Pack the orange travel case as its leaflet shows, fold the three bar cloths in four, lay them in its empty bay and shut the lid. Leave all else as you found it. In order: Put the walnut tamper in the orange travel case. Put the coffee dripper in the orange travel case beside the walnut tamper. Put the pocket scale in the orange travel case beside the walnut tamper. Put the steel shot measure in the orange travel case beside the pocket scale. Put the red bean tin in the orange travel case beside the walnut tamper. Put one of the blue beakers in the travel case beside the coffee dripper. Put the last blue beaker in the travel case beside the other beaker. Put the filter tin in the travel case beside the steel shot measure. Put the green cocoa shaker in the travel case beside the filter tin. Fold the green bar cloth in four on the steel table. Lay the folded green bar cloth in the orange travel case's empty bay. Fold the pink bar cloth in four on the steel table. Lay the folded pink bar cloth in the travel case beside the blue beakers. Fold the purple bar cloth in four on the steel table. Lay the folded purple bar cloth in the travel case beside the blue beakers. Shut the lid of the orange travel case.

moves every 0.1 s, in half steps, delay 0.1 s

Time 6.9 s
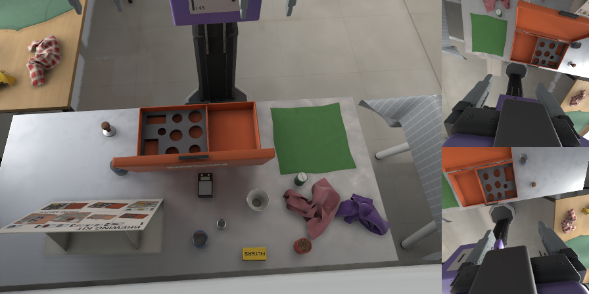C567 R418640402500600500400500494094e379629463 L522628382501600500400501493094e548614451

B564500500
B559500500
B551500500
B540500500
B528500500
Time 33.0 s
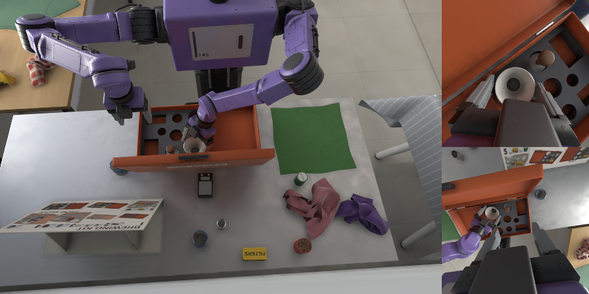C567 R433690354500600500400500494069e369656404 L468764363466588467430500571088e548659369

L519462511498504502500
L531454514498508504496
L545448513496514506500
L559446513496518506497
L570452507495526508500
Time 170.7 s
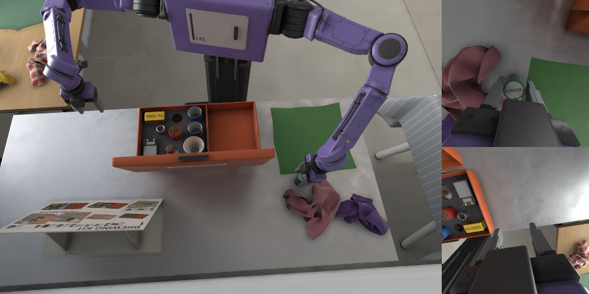C567 R380728386500600500400500494060e363677468 L568770333476597498494500600045e616671395

L500500500500500500495
L500500500500500500495
L502500500500500500495
hold
L502500500500500500495
L500500500
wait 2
L500488502
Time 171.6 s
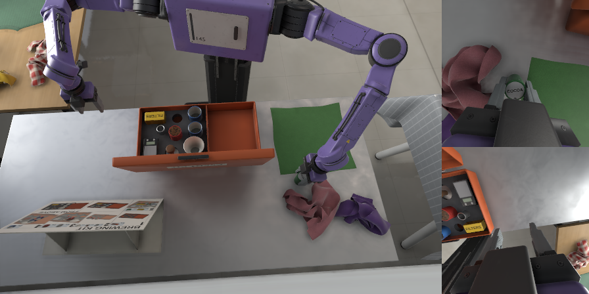C567 R380728386500600500400500494060e363677468 L568770333476597498494500600039e616671395

L500474504
L499458510
L496446520
L493434534
L488426547
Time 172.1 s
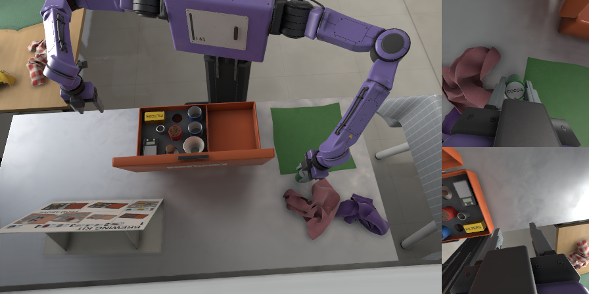C567 R380728386500600500400500494060e363677468 L568762336476597498494500600039e619671401

L483430561
L478438573
L468450578
L456460581
L442472578
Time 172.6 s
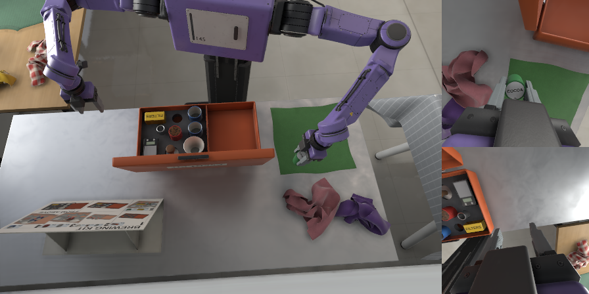C567 R381728386500600500400500494060e363677468 L562750349476597498494501600039e626680416

L430482575
L419490566
L409496559
L402498551
L398500542e464432419
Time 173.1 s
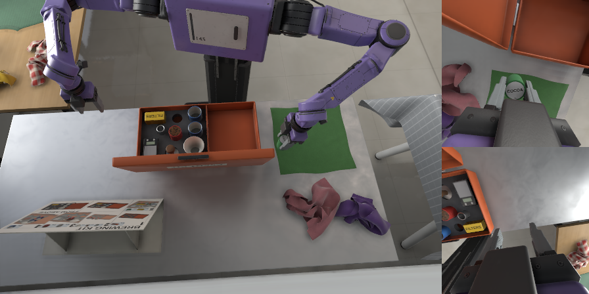C567 R381728386500600500400500494060e363677468 L546748362476597498494500600039e625676412

L395500534
L390500528
L386498521
L386498517500500504500
L386498515e399448410
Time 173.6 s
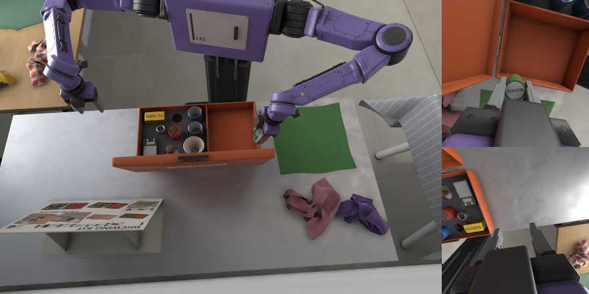C567 R380728386500600500400500494060e363677468 L524748368477597498493500600039e611661392

L386498517e394462418
L386498521e389470425
L388500526e389478433
L389500532502502502500
L393498538
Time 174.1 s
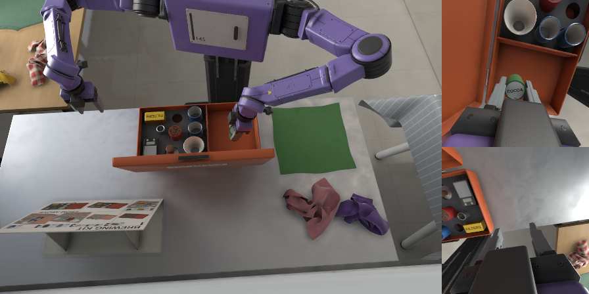C567 R380728386500600500400500494060e363676468 L502748371476597498493500600039e589654376

L396498548
L400498555e388486471
L401500559500500502500e387492479
L401500559e389496485
L401500559e386496493
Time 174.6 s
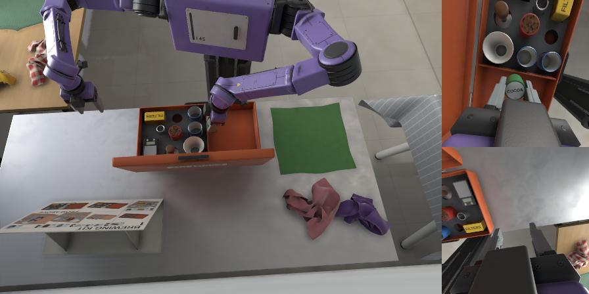C567 R380728386500600500400500494060e363677468 L482748382476597498494500600039e565651370

R500498500 L401498559e388498499
L403498559e391500506
L405500559e395504510
L412506555e401510514
L418512550e411516515
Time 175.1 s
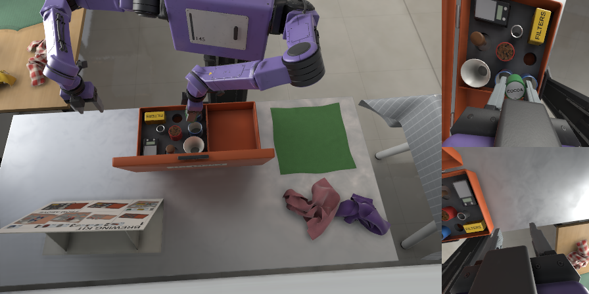C567 R380728386500600500400500494060e363676468 L462748393476597498494500600039e543651370

L429522541
L441528532
L456536523
L469542516
L481542509
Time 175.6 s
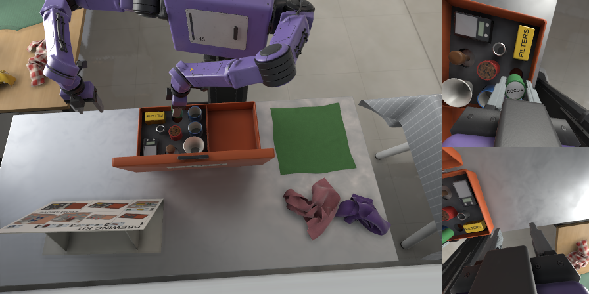C567 R380728386500600500400500494060e363677468 L450754399476597498494500600039e529656373

L490536505
L494528504
L498520502
L500512500
hold
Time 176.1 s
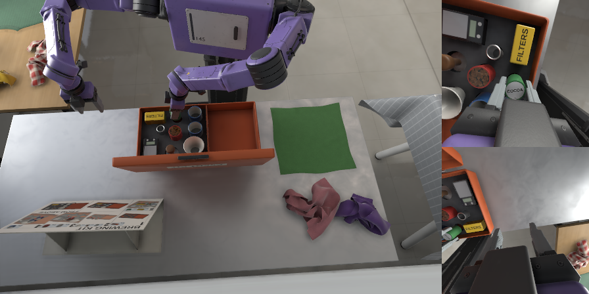C567 R380728386500600500400500494060e363677468 L448760400476597498494500600039e525659374

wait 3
L502502500
L504504500e506506494
L504506500
L504508500
L502510500
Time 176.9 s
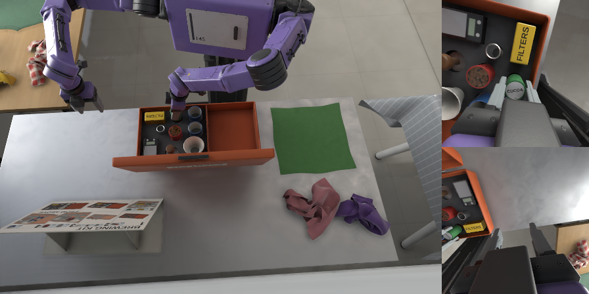C567 R380728386500600500400500494060e363677468 L449761400475597498494500600039e526660373

L500510500
L500510500
L500510500
L502512500
L502512500
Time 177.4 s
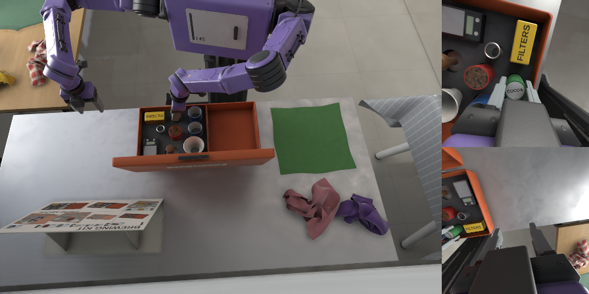C567 R380728386500600500400500494060e363677468 L449763400476597498494500600039e525661373

L500512500
L500510500
L500510500
L500510500
L500510500
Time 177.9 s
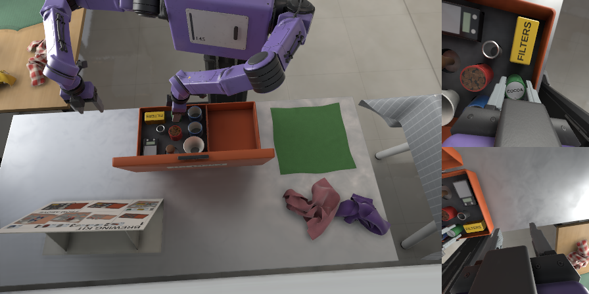C567 R380728386500600500400500494060e363677468 L449766400475597498494500600039e524663373

L500510500
L502510500
L502512500
L500512500
L500510500
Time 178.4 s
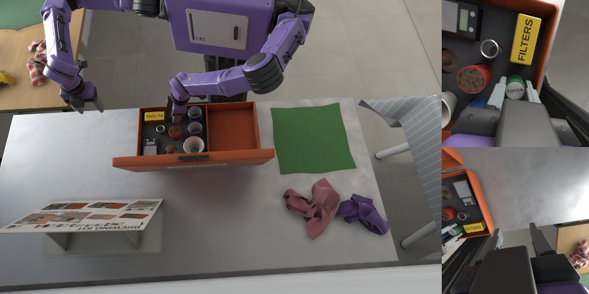C567 R380728386500600500400500494060e363677468 L449768400476597498494500600039e523664373

L500500500
hold
hold
hold
hold
